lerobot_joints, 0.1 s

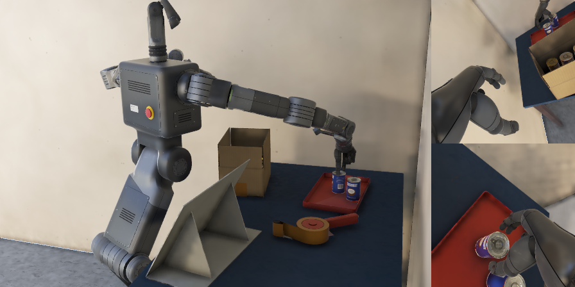R joints 70 48 -93 56 103 -40 -26, 574 -382 857, -12 -4 -99, 89 43 -12, 64, tips 15 7 125, 24 86 126, 6 87 126, -10 40 66, -21 39 60. L joints 52 74 -41 121 90 -59 -4, 419 246 1113, 12 -12 -98, -69 70 -17, 75, tips 15 -2 124, 24 -92 125, 6 -91 125, -10 -40 66, -21 -39 59. Torso joints 377. Base. Camera -1048 -1508 1592, 62 72 -30, 75 -66 -4
{"right_j1.pos": 70.2, "right_j2.pos": 48.2, "right_j3.pos": -92.7, "right_j4.pos": 55.9, "right_j5.pos": 103.4, "right_j6.pos": -40.5, "right_j7.pos": -26.2, "right_grip.pos": 67, "right_thumb_x.pos": 14.8, "right_thumb_y.pos": 7.4, "right_thumb_z.pos": 124.5, "right_index_x.pos": 24.3, "right_index_y.pos": 86.4, "right_index_z.pos": 125.7, "right_middle_x.pos": 6.4, "right_middle_y.pos": 86.8, "right_middle_z.pos": 125.9, "right_ring_x.pos": -10.2, "right_ring_y.pos": 40.3, "right_ring_z.pos": 65.8, "right_little_x.pos": -21.0, "right_little_y.pos": 38.9, "right_little_z.pos": 59.5, "left_j1.pos": 52.5, "left_j2.pos": 73.9, "left_j3.pos": -41.0, "left_j4.pos": 120.6, "left_j5.pos": 90.3, "left_j6.pos": -58.6, "left_j7.pos": -3.6, "left_grip.pos": 78, "left_thumb_x.pos": 14.8, "left_thumb_y.pos": -1.9, "left_thumb_z.pos": 124.2, "left_index_x.pos": 23.7, "left_index_y.pos": -92.1, "left_index_z.pos": 125.1, "left_middle_x.pos": 6.4, "left_middle_y.pos": -91.4, "left_middle_z.pos": 125.3, "left_ring_x.pos": -9.7, "left_ring_y.pos": -40.1, "left_ring_z.pos": 66.5, "left_little_x.pos": -21.4, "left_little_y.pos": -39.4, "left_little_z.pos": 59.2, "t1.pos": 376.7, "forward.pos": 0.0, "left.pos": 0.0, "turn_left.pos": 0.0}

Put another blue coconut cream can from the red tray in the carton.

{"right_j1.pos": 67.9, "right_j2.pos": 46.6, "right_j3.pos": -91.9, "right_j4.pos": 53.1, "right_j5.pos": 104.5, "right_j6.pos": -39.0, "right_j7.pos": -28.5, "right_grip.pos": 67, "right_thumb_x.pos": 14.7, "right_thumb_y.pos": 7.6, "right_thumb_z.pos": 124.5, "right_index_x.pos": 24.2, "right_index_y.pos": 86.9, "right_index_z.pos": 125.7, "right_middle_x.pos": 6.4, "right_middle_y.pos": 86.9, "right_middle_z.pos": 125.9, "right_ring_x.pos": -10.2, "right_ring_y.pos": 40.5, "right_ring_z.pos": 65.0, "right_little_x.pos": -20.7, "right_little_y.pos": 38.8, "right_little_z.pos": 59.5, "left_j1.pos": 52.5, "left_j2.pos": 74.0, "left_j3.pos": -41.0, "left_j4.pos": 120.7, "left_j5.pos": 90.3, "left_j6.pos": -58.6, "left_j7.pos": -3.5, "left_grip.pos": 78, "left_thumb_x.pos": 14.8, "left_thumb_y.pos": -2.1, "left_thumb_z.pos": 124.1, "left_index_x.pos": 23.3, "left_index_y.pos": -92.2, "left_index_z.pos": 124.8, "left_middle_x.pos": 6.0, "left_middle_y.pos": -91.1, "left_middle_z.pos": 125.2, "left_ring_x.pos": -9.8, "left_ring_y.pos": -40.1, "left_ring_z.pos": 66.6, "left_little_x.pos": -21.0, "left_little_y.pos": -39.5, "left_little_z.pos": 58.9, "t1.pos": 376.9, "forward.pos": 0.0, "left.pos": 0.0, "turn_left.pos": 0.0}
